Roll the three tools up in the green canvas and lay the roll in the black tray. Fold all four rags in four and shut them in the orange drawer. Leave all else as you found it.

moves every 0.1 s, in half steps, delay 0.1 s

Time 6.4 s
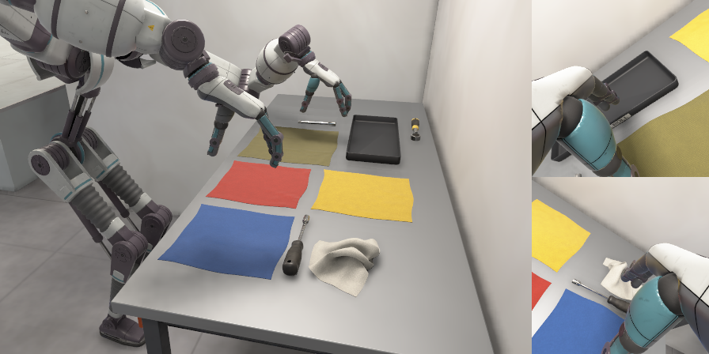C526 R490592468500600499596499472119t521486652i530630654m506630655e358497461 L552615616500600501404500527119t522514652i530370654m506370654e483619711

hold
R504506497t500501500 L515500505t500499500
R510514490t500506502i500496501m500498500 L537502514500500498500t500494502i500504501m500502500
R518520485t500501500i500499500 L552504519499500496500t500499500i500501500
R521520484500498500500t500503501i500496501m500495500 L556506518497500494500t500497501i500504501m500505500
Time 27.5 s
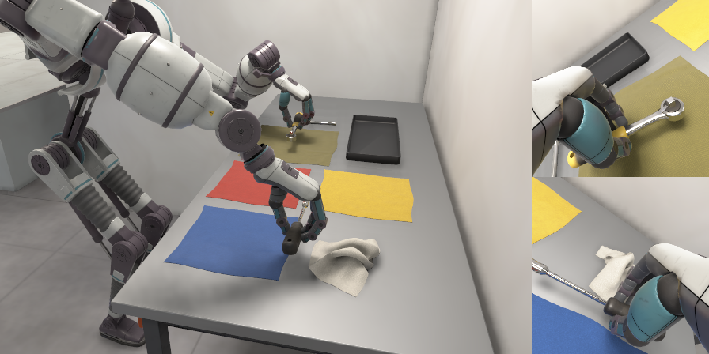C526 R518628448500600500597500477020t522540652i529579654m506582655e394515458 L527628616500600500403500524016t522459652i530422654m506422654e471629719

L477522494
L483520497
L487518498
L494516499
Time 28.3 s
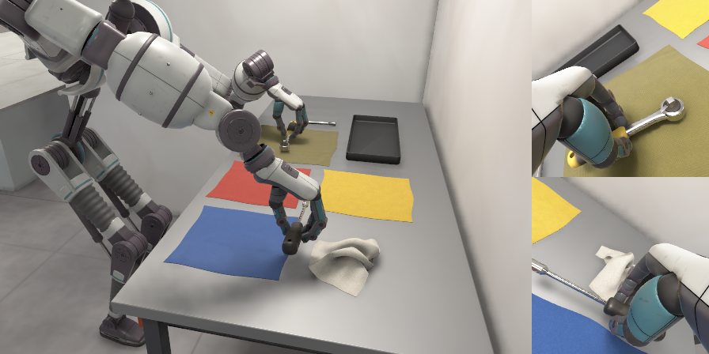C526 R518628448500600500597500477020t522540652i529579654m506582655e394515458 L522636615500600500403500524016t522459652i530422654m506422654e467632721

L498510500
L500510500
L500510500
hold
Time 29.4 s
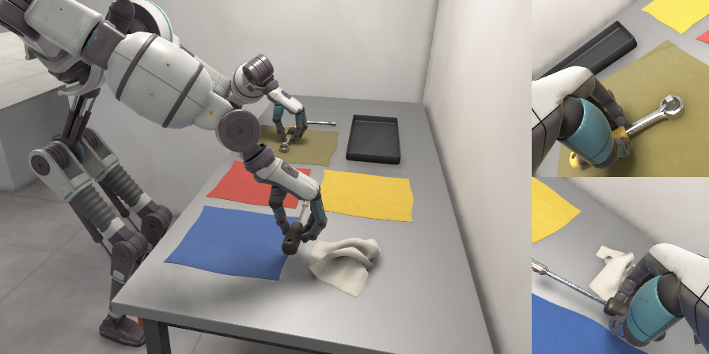C526 R518628448500600500597500477020t522540652i529579654m506582655e394515458 L522639615500600500403500524016t522458652i530422654m506421654e465634722

R498464523 Lt501493498i500506498m500502499
R498466523 L498496500t500501500i500499500m500499500
R500466520 L500494500
R500468520 L500492500
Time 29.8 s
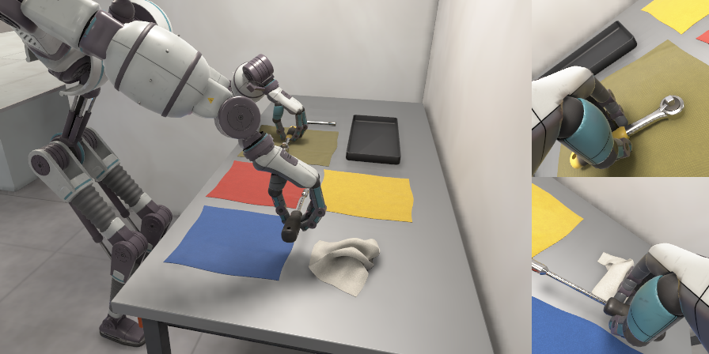C526 R517622452501600500597499477020t522540652i529579654m506582655e392511459 L522639615500600500403500524019t522460652i530421654m506421654e465634722

R498468521 L500486500
R498468523 L500476502t500501500i500498500m500498500
R500466520 L500468502t500507500i500494500m500494500
R500468520 L503464504t500505501i500497500m500498500
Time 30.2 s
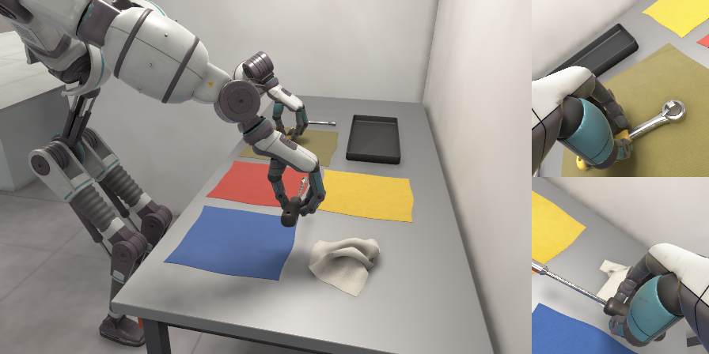C526 R517616456501600500597499476020t522540652i529579654m506582655e390507461 L522636615500600500403500524020t522460652i530421654m506420654e466633721

R500468520 L505460505t500507501i500496500m500496500
R500468520 L508458509t500504501m500498500
R498466521500502502500e496474513 L512454512t500506500i500494500m500494500
R498466521 L517452515t500502500i500498500m500499500
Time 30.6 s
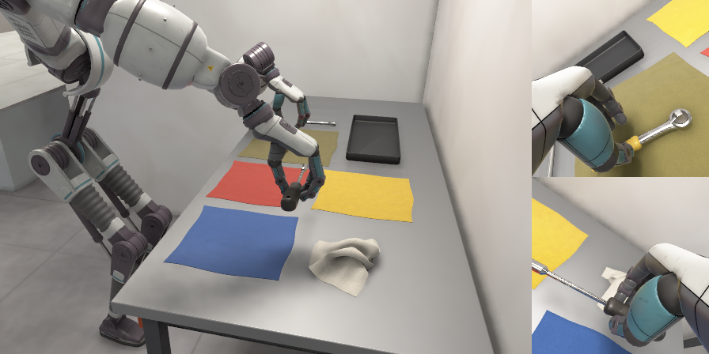C526 R517609461501600500597500476020t522540652i529579654m506582655e389504462 L523628616500600499403500524033t522468653i530415654m506415654e470630720

R500466522 L520450521t500504500i500496500m500496500
R500470520 L520452523t500504500i500497500m500497500
R500480512 L515468516
hold
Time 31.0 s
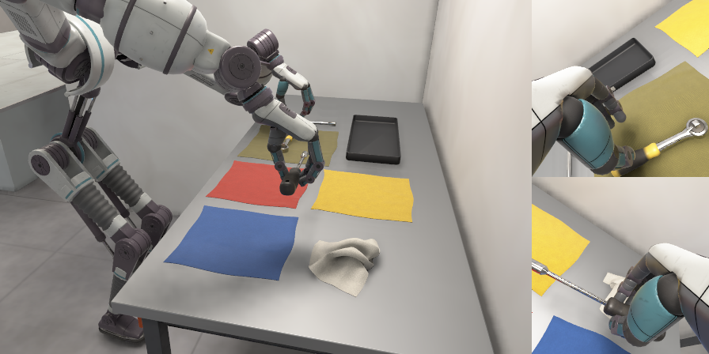C526 R517602465500600500597500476020t522540652i529579654m506582655e388499464 L527618620500600499403500524042t521473653i530410654m506410654e473625720

R500500500
L500500498
hold
B498503500
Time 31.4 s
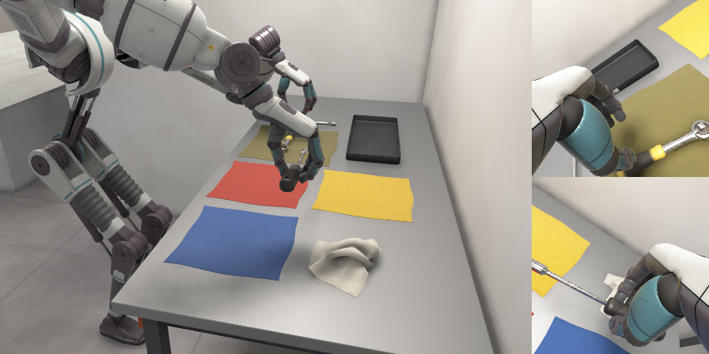C526 R517602465500600500597500476020t522540652i529579654m506582655e388499464 L527616621500600500403500524045t521474653i530409654m506409654e474624720

B493509501
B488516502
B483522503
B479528504
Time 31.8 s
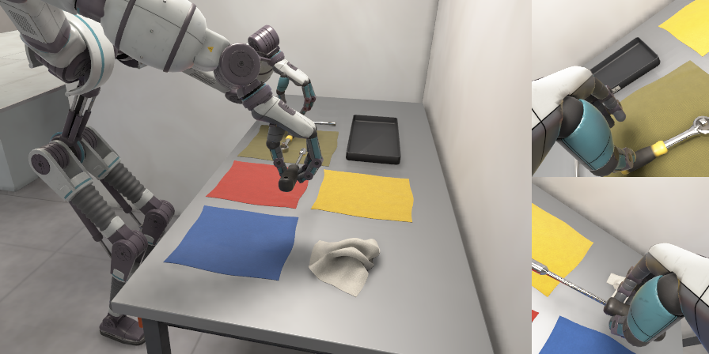C526 R516602469499600501597501476020t522540652i529579654m506582655e387499468 L526617624500600500403500524045t521474653i530409654m506409654e473624724

B475532504
B473535504
B472536504
R498498500500500498500 B472536504
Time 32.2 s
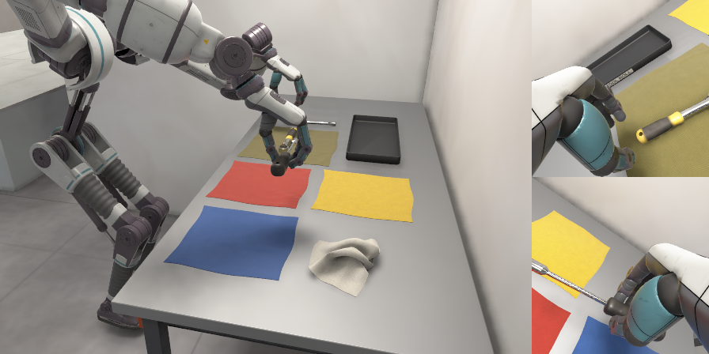C526 R511602486500600500597500477020t522540652i529579654m506582655e382499483 L520616642500600500403500523045t521474653i530409654m506409654e465624740

B473535504
B475532504
B478529504
B482524503
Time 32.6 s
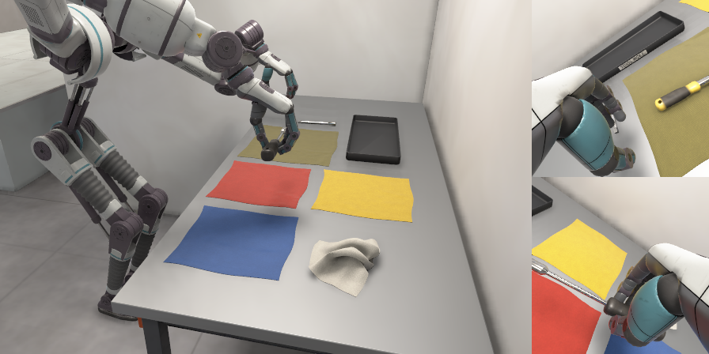C526 R506601505500600500598500478020t522540652i529579654m506582655e377499501 L513616661500600499402500522045t521474653i530409654m506409654e457624759

B486519503
B490513502
hold
hold
